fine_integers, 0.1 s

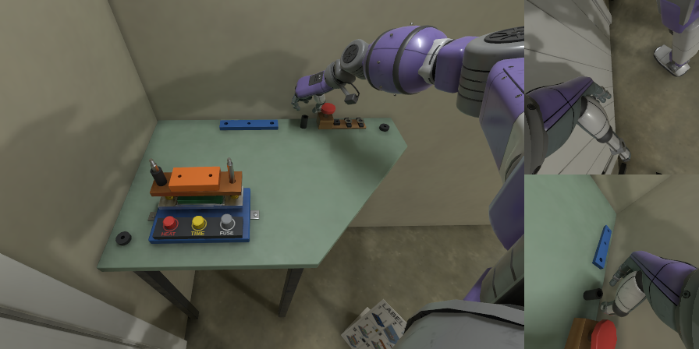R 582 -529 870, 24 -29 -93, 76 65 0, 22, tips 15 21 124, 15 72 125, 6 44 74, -10 40 66. L -34 331 403, -62 17 -76, -78 -7 62, 96, tips 15 12 123, 21 -106 124, 4 -106 125, -13 -107 122. Base. Head -36 50. Camera 149 -45 1308, 52 -38 -77, -59 -81 0
58215,-52901,87016,11699,25242,-2251,2173,1505,2127,12419,1537,7221,12532,643,4378,7436,-987,4002,6613,-3433,33111,40348,18994,-18822,-8529,9600,1510,1204,12307,2108,-10570,12422,399,-10625,12529,-1252,-10687,12156,0,0,0,-6282,8722

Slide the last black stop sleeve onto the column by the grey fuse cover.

58031,-52643,85516,11691,25246,-2248,2204,1527,2166,12423,1521,7243,12534,641,4378,7446,-989,4001,6624,-3442,33080,40360,18993,-18821,-8530,9600,1510,1202,12308,2108,-10568,12423,399,-10622,12529,-1252,-10688,12155,-14,-5,-3,-6263,8722
